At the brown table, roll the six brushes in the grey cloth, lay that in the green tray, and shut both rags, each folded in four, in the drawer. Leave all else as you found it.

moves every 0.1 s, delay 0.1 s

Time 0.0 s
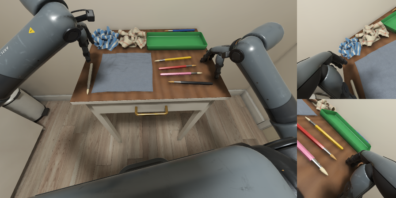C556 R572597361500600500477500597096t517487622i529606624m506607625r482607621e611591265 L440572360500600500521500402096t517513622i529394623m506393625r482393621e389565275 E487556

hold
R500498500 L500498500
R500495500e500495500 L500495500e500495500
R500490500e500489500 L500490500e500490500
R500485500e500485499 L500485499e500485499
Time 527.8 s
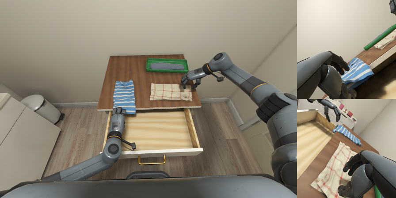C553 R564642379496600501401496510036t517520623i526573624m506573624r485573621e597576296 L465654331497575566503566425050t516486624i527420625m506420625r484420621e396605234 E498554

L501505499
L500502500
hold
hold
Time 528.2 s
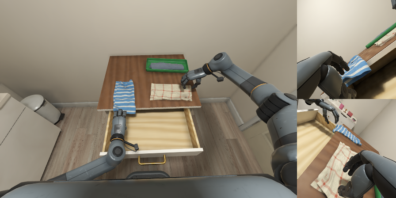C553 R564642379496600501401496510036t517520623i526573624m506573624r485573621e597576296 L465657331494574567506567426050t516486624i527420625m506420625r484420621e399607234 E498554

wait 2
L500501502501500500500t500506500i500495500m500495500r500495500
L499503505502499500500t500510500i501490500m500490500r499490500
L498504509504499501500
L498505511505500501500
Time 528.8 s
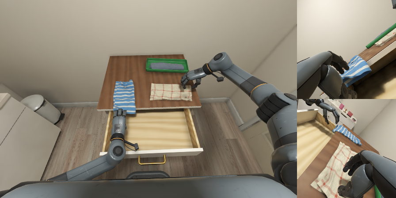C553 R564642379496600501401496510036t517520623i526573624m506573624r485573621e597576296 L465657332494573568506568427060t516491624i527415625m506415625r484415621e400608235 E498554

L498505513504501500500
L498504514503500500500
L497503515502500500500
L498502516501500500500
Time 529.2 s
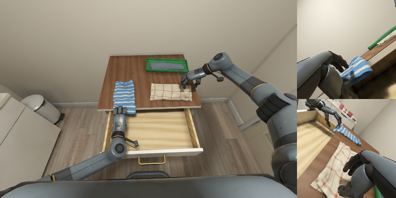C553 R564642379496600501401496510036t517520623i526573624m506573624r485573621e597576296 L464659338493569572506573431069t516496624i527410625m506410625r484410621e401609239 E498554

L496503517
L495505519e501500512
L494505519
L494505518
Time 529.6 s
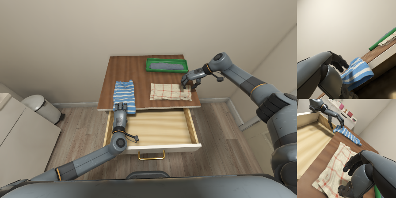C553 R563642379496600502401496510036t517520623i526573624m506573624r485573621e597576298 L464659346494568573506574433069t516496624i527410625m506410625r484410621e402610245 E498554

L493506515
L493506512
L493506509
L492506507
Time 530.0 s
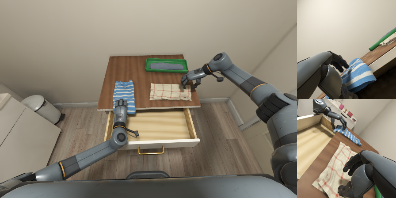C553 R563642379496600501401496510036t517520623i526573624m506573624r485573621e596576298 L464659351494568574506574433069t516496624i527410625m506410625r484410621e403610248 E498554

hold
hold
hold
hold
L492501502495499501500
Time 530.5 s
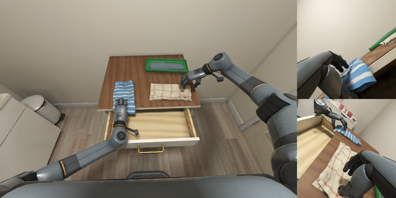C553 R563642379496600501401496510036t517520623i526573624m506573624r485573621e596576297 L463659353494568573506574433069t516496624i527410625m506410625r484410621e403610249 E498554

L493497503491499500500t500498500i500502500m500502500r500502500
L500491503492500499500t501495500i500503500m500501500r501506500
L501492500494500500500t500498500m500502500r500501500
L502491499495500500500t500498500i500502500r500505500
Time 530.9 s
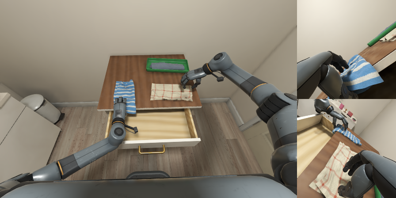C553 R564642379497600501401496510036t517520623i526573624m506573624r485573621e598576296 L463658352494575566506567426066t517494624i527412625m506411625r484412621e404610246 E498554

R502500499 L502493499t500489500i499507500m500504500r500505500
L500495499498500499500t500499500i500503500m500502500r500501500
L500495499498500499500t500496500i500505500m500505500r500504500
R499500500 L500495498t500498500i500504500m500505500r500504500
